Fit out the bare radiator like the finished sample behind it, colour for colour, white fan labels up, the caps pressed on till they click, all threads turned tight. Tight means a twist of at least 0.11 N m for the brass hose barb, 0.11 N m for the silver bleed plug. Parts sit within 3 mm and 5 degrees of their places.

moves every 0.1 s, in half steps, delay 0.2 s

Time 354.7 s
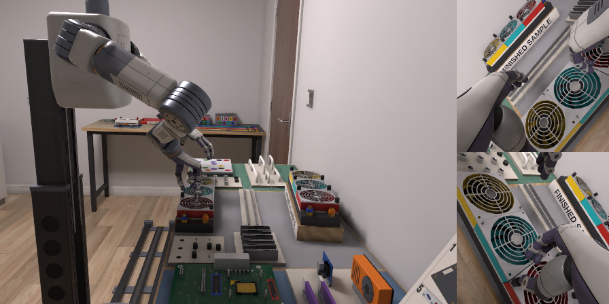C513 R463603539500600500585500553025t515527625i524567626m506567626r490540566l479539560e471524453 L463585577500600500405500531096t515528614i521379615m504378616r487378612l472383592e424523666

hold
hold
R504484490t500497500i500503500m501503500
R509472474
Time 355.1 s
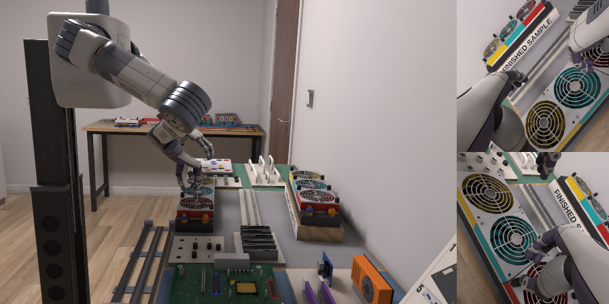C513 R464603539500600500585500553025t515527625i524567626m506567626r490540566l479539560e471524453 L463585577500600500405500531096t515528614i521379615m504378616r487378612l472383592e424523666

R518484443m500502500e490464442
R527506417e475464421
R532516403e462464412
R530520401e446476408
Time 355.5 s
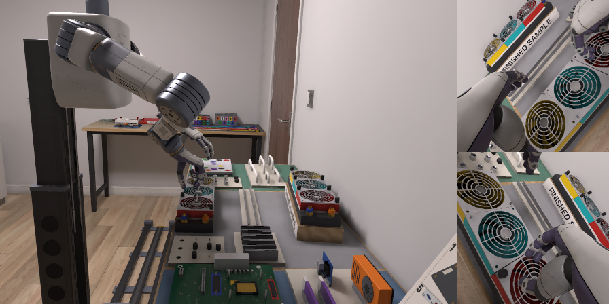C513 R467600529500600500585500553031t515524625i524570626m506570626r490540566l479539560e469518442 L463585577500600500405500531096t515528614i521379615m504378616r487378612l472383592e424523666

R532520403e436482411
R532520403
R530518405e437476431
R532518405e433482439
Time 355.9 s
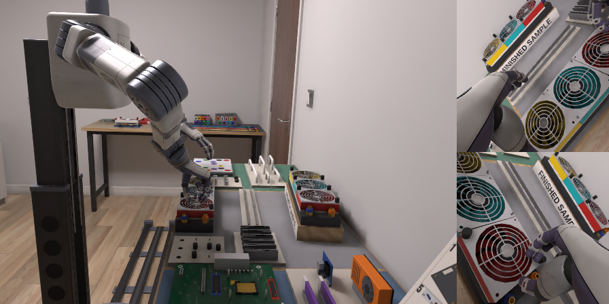C513 R474604507500600500585500553031t515524625i524570626m506570626r490540566l479539560e456512423 L463585577500600500405500531096t515528614i521379615m504378616r487378612l472383592e424523666

R532520403e440480449
R530520405
R530520405
R530520409
